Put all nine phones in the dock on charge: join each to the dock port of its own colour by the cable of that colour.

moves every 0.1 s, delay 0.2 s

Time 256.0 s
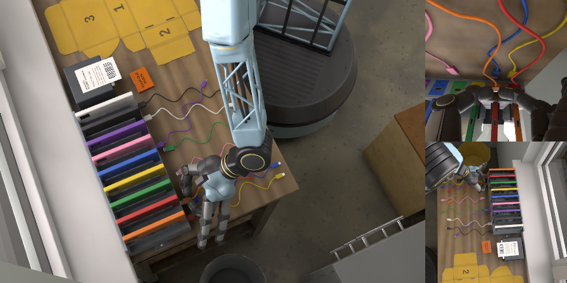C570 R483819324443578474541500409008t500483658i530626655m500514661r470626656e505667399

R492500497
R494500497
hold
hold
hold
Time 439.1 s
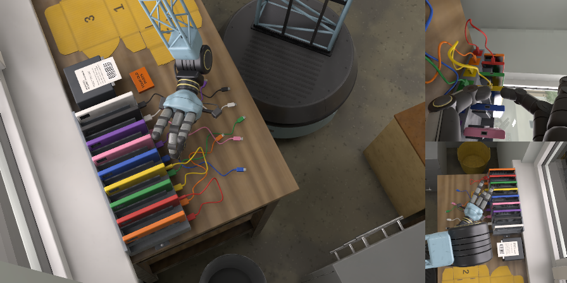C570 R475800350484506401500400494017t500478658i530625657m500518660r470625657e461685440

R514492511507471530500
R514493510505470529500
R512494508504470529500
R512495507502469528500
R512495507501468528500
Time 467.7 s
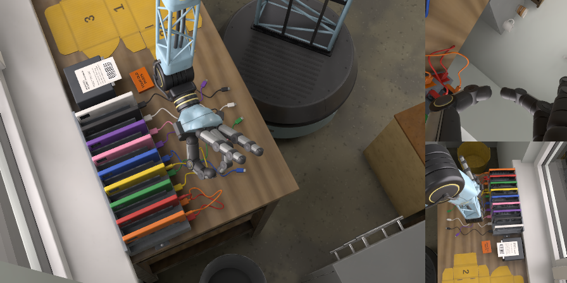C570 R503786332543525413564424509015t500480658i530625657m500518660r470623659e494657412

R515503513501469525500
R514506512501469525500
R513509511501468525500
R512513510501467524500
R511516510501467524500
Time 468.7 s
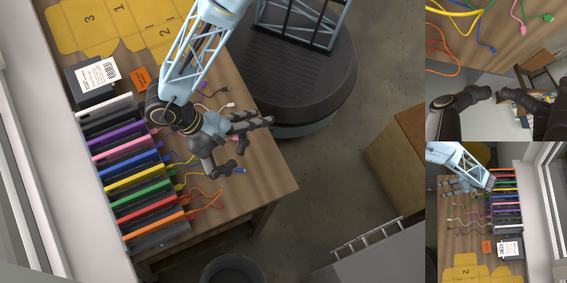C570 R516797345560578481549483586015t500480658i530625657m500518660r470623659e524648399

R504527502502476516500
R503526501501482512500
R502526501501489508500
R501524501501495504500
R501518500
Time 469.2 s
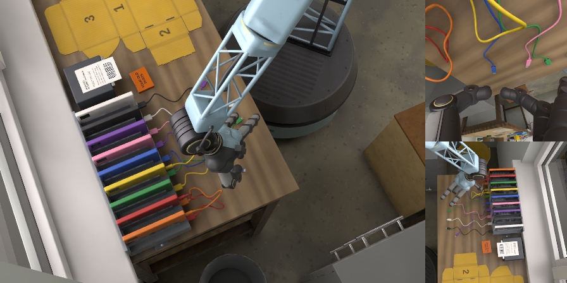C570 R518811347541591503514490599015t500480658i530625657m500518660r470623659e540653389

R500511500
R499505500
hold
hold
hold
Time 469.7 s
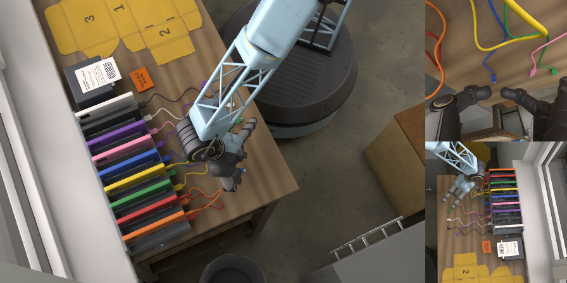C570 R518818347539592505511490599015t500480658i530625657m500518660r470623659e541659386

hold
R501505500500497499500
R502511500500493498500
R503516500500492498500
R503517499500493499500
R502515500500496499500
R501510499e494508498
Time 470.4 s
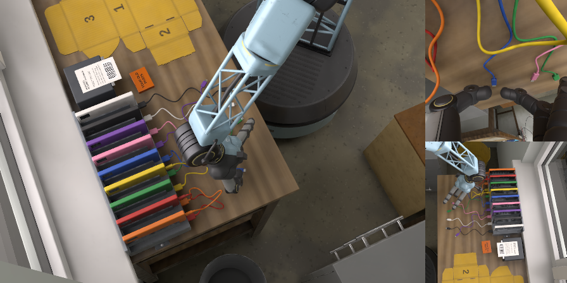C570 R518822347540591508504490599015t500480658i530625657m500518660r470623659e540663385

R500505500
hold
Rt500499501
hold
hold
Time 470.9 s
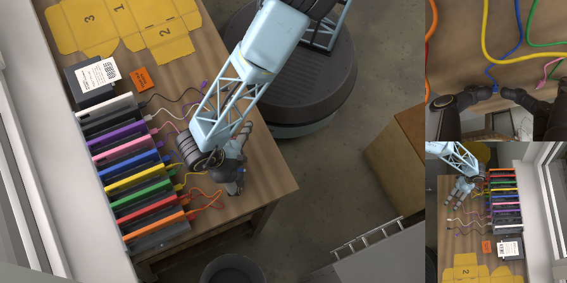C570 R519826347541591509500490599015t500480657i530625657m500518660r470623659e538667383

Rt500502501m500497501r500502498
Rt500504501m500496501
Rm500495500
Rt500504501m500495500
Rt500503501m500495500
Rt500503500m500495500
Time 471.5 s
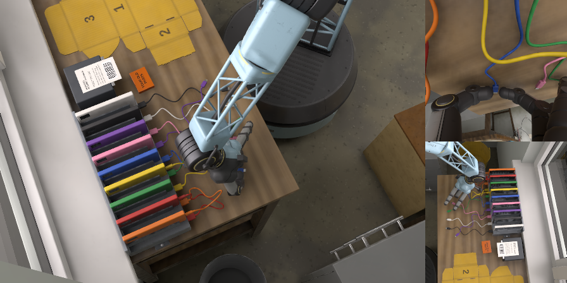C570 R519826347541591509500490600008t500483657i530625657m500515660r470622659e538667383

Rt500500499i500499501m500496498r500502498
Rt500501498i500496503m500495496r500499500
Ri500495504r500498502
Ri500494505m500496497r500498501
Rt500502499i500492506
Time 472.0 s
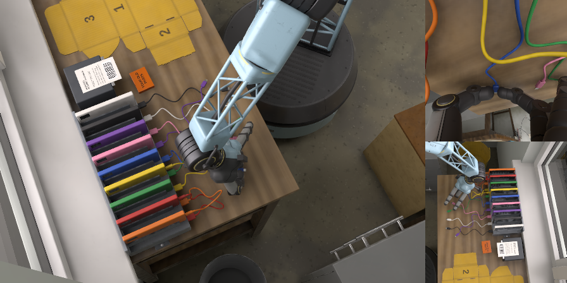C570 R519826347541591509500490600005t500484657i530622659m500512660r470619662e538667383

Rt500503499i500492506m500494498r500499500
Rt500504499i500492505m500493497r500501500
Rt500504498i500492505m500492496r500501499
Rt500505498i500492505m500491496r500501499
Ri500507495m500491495r500503498
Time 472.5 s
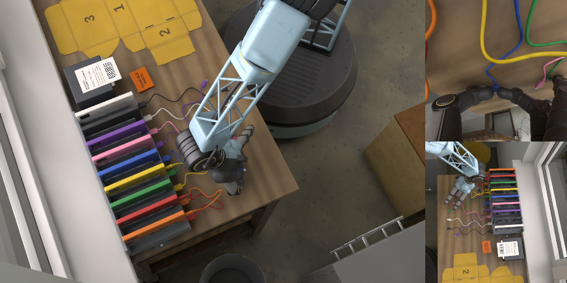C570 R519826347541591510500490599005t500484657i530615664m500512660r470614666e538667383

Ri500507495r500506495
Rt500506497i500507495r500505496
Ri500506494
Rr500505495
Ri500505496r500505496
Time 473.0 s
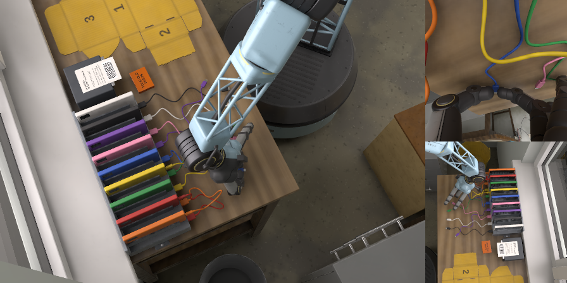C570 R519826347541591509500490599005t500484657i530621660m500512660r470619662e538667383

Ri500501499r500506495
hold
hold
hold
R502497502500497500500
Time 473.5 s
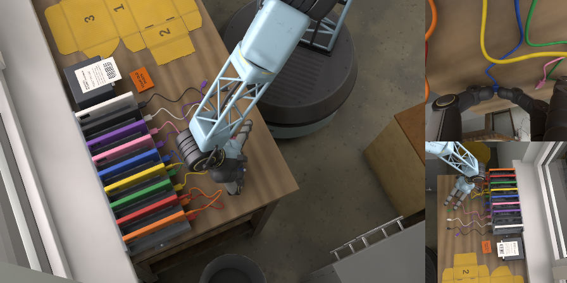C570 R519826347541591509500490599005t500484657i530621660m500512660r470626656e538667383

R504494504500494500500
R509492507500489500500
R512494510500485500500
R514496511500483500500
R513498511501482500500
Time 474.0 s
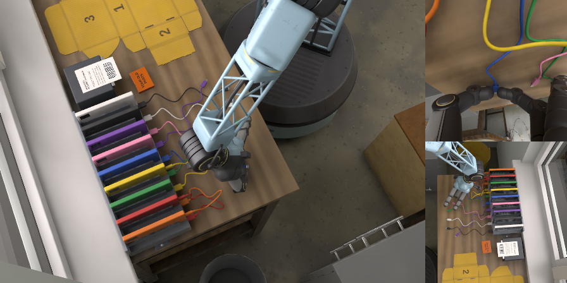C570 R521824349539591513489490599005t500484658i530619662m500512660r470626656e540665384

R513500511501482500500
R513502511501483500500
R512503510500486500500
R510505508500488500500
R507506506500492500500
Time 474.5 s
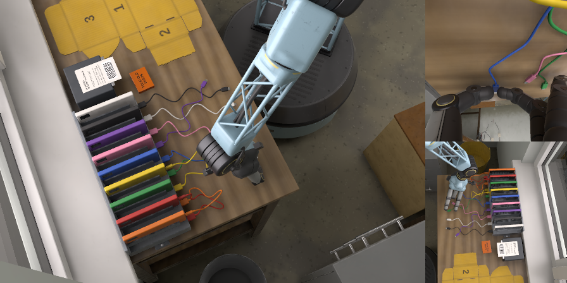C570 R528824355533591525459490591005t500484658i530619662m500512660r470626656e547663383

R504506503501495500500e510506496
R501503501e508505497
hold
hold
hold
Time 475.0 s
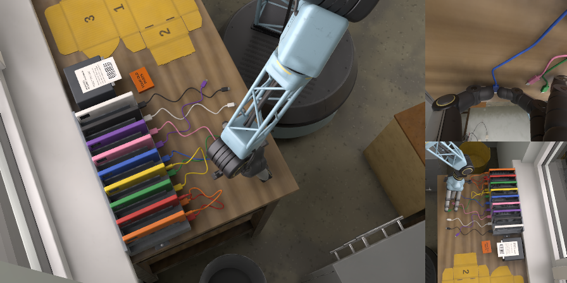C570 R530826357530591529450489586005t500484658i530619662m500512660r470626656e552665381

R500501500t500503499i500502499m500495498r500501499
Rt500499500i500501500m500499500r500501500
R500501501499500500500m500501500
hold
Rt500498500m500502500
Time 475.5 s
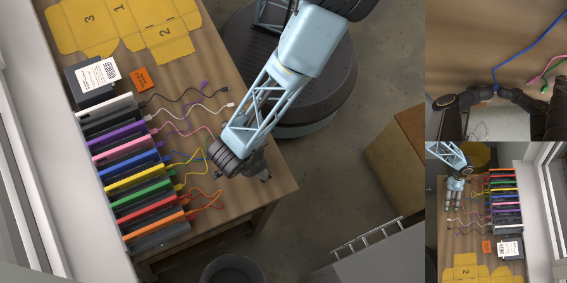C570 R530826357530591529450489586005t500484658i530620661m500512660r470624657e552665381

Rt500498500m500502500
Rt500494500m500506500
Rt500493501i500503497m500508500r500505496
Rt500493501i500505496m500505500
Rm500502500
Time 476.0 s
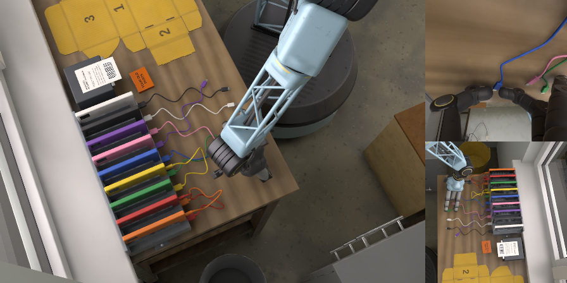C570 R530826357530591528450490586012t500481657i530619662m500516660r470620661e552665381

Rt500496502
Ri500505496
hold
hold
R500496499t500500501r500501499
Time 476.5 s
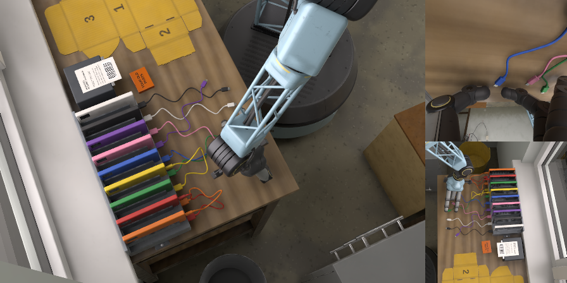C570 R530826357530591528450490586020t500476657i530623659m500520660r470623658e552665381

R500492499501502500500t500503499i500499501m500496498r500500499
R500489500501507501500t500506498i500495504m500491496r500497503
R499489501500511501500t500509496i500493506m500487494r500494505
R498489501500515500500t500501501i500502498m500502502r500504496
R498490501500517500500t500499502
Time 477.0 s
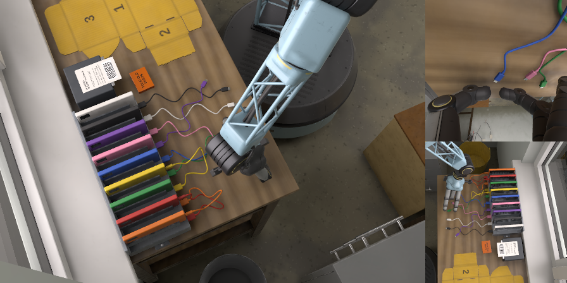C570 R530823357531591527456489589012t500479657i530622660m500514658r470620661e552663382

R498491500500517500500i500505496m500508504
R499491500500517500500
R498491501500518500500
R497491501500518501500
R496492501500518501500
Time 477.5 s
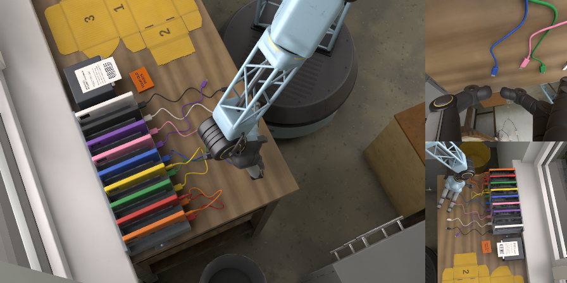C570 R530818357538591516484489598015t500480658i530625657m500518660r470624657e549657385

R496493500500517500500
R494495500500516500500
R493497500500515500500
R492500499500514500500
R492502499500512500500
